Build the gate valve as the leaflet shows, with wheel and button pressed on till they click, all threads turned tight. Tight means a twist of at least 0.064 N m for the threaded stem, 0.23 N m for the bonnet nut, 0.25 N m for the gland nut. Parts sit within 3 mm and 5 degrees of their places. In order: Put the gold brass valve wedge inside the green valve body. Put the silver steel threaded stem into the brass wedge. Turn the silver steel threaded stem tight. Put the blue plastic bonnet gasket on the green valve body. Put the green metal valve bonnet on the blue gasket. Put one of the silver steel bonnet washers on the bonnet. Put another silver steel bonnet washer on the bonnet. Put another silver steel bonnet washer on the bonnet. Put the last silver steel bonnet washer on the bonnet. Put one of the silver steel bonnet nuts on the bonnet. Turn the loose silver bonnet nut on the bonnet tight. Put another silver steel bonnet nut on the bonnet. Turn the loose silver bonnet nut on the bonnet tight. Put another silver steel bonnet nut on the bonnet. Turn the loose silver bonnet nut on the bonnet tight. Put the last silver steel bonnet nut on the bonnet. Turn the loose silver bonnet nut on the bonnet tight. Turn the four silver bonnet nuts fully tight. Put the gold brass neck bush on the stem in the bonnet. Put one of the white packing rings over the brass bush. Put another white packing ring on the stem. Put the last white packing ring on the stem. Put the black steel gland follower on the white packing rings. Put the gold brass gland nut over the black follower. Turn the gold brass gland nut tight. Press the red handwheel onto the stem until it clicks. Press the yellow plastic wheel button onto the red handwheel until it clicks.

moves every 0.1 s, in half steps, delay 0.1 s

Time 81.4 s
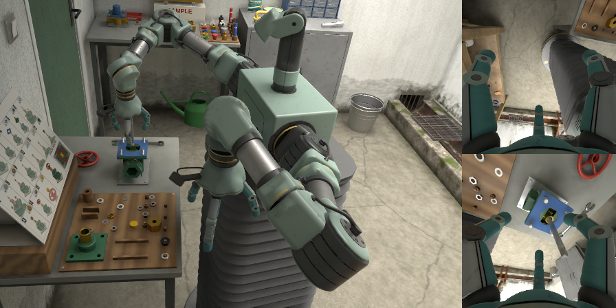C535 R432687547501599515488485598090t500443647i545525647m457525646e456614602 L508648407500600500427500568142t500582647i571459647m429459647e549612355

R492420449497500499500t500509500i490494500m510494500
R486472418t500509500i489494500m510494500
R482518395496500500500t500511500i489494500m510494500
R478542384496500500500t500512500i495497500m504497500
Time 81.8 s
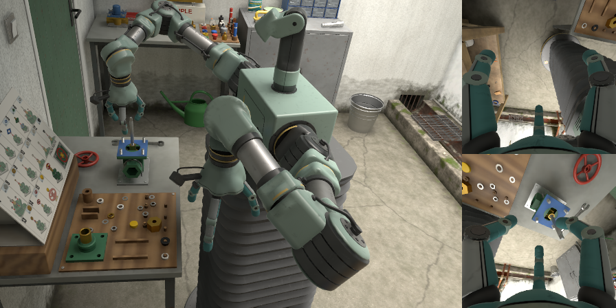C535 R430675537501599514488486598065t500453647i533519647m468519647e455605596 L508648407500600500427500568142t500582647i571459647m429459647e549612355

R477546382494500501500t500512500i495497500m504497500
R478546384494500501500i499499500m500499500e448524396
R480544383492500502500t500502499i493496498m506496499
R481546385492500502500t500503500i498499500m501499500
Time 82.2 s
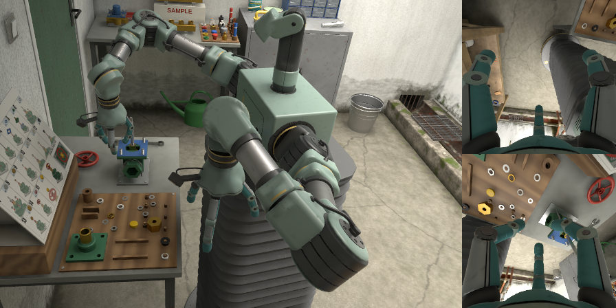C535 R425685513501599511488490599048t500466647i527515647m473515646e442610573 L507648406500600500427500568142t500582647i571459647m429459647e549612355

R480546383492500502500t500503499i497498499m503499499
R478546384494500501500t500507499i495497498m505498498
R478544384494500501500t500501500i500501500m500501500
R479544386494500501500t500502499i497498499m503498499
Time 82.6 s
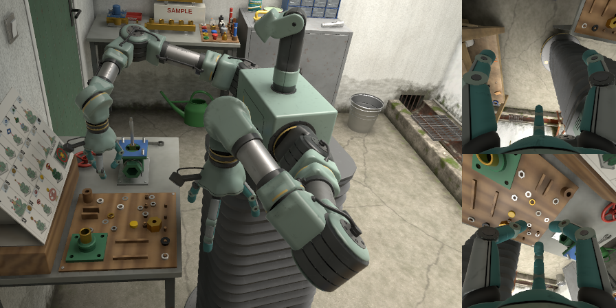C535 R422693494501600507488493599039t500470646i523513645m477513645e438615559 L508648406500600500427500568142t500582647i571459647m429459647e549612355

R479544386492498502500t500499501i504502502m497502502
R480544387492498502500
R480544392492500502500t500500501i503502501m497502501
R482544402494500501500
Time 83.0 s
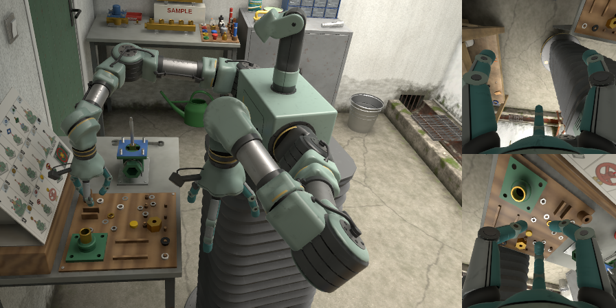C535 R417702470500600503488497599043t500470647i525514647m475515647e436625534 L508648406500600500427500568142t500582647i571459647m429459647e549612355

R485546426494500501500
R492548454
R498540480
R500524496
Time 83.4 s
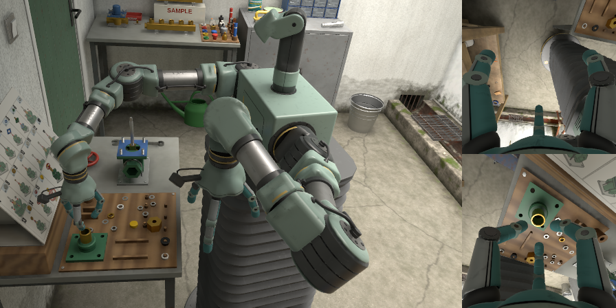C535 R415711459500600501488499599043t500470647i526515647m474515646e438633524 L508648406500600500427500568142t500582647i571459647m429459647e549612355

R501506502498500501500
hold
hold
hold
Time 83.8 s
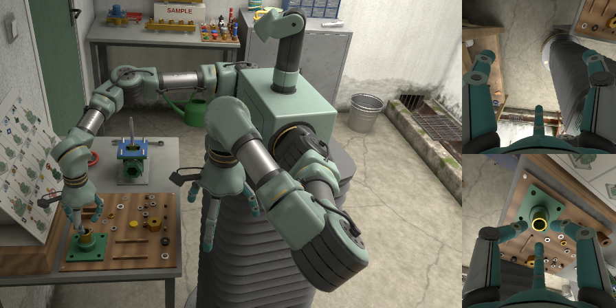C535 R415712459500600500488500599044t500470647i526515647m474515646e438634523 L508648406500600500427500568142t500582647i571459647m429459647e549612355

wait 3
R503498505
hold
R502498503
hold
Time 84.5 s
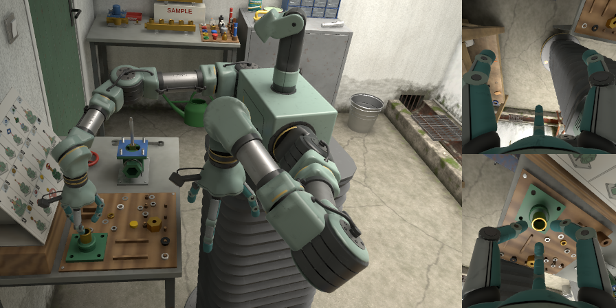C535 R415712460500600500488500599044t500470647i526515647m474515646e438634524 L508648406500600500427500568142t500582647i571459647m429459647e549612355

hold
R502518503
R502540503
R502556503
R502556503
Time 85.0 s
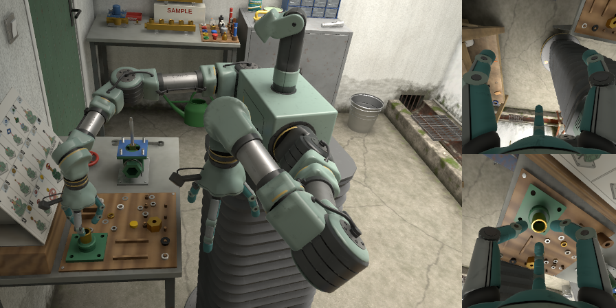C535 R415715460500600500488500599044t500470647i526515647m474515646e438636523 L508648406500600500427500568142t500582647i571459647m429459647e549612355

R502544503
R502530503
R502514503
hold
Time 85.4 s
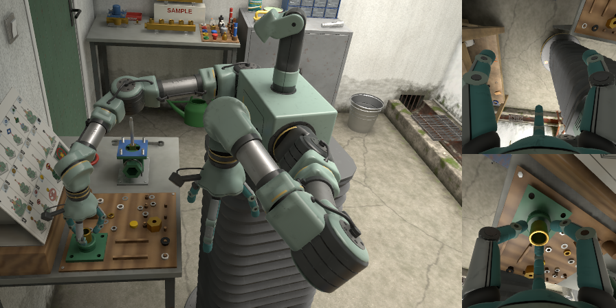C535 R415724460500600500488500599044t500470647i526515647m474515646e439642522 L507648406500600500427500568142t500582647i571459647m429459647e549612355

hold
Rt500504500i496498500m503498500
Rt500505500m504497500
Rt500505500i496498500
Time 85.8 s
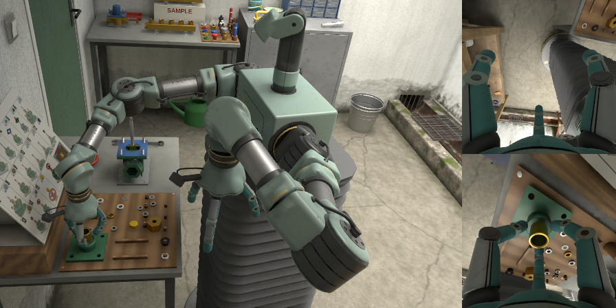C535 R415725460500600500488500599041t500472647i524514647m475514646e439642522 L508648406500600500427500568142t500582647i571459647m429459647e549612355

Rt500505500i496497500m504498500
Rt500505500i496497500m504498500
Rt500505500i496497500m504498500
Rt500500499i495498500m504498500
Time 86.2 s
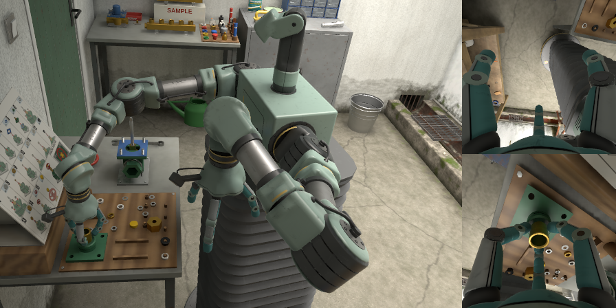C535 R415725460500600500488500599030t500477647i520511647m480512647e439642522 L508648406500600500427500568142t500582647i571459647m429459647e549612355

Rt500502499i498499499m501499499
Rt500511495i487493493m512493494
Rt500520491i477487486m522487487
R501496502t500526486i470483479m529483480
R501490502t500525487i471483480
R502480503
R502460503
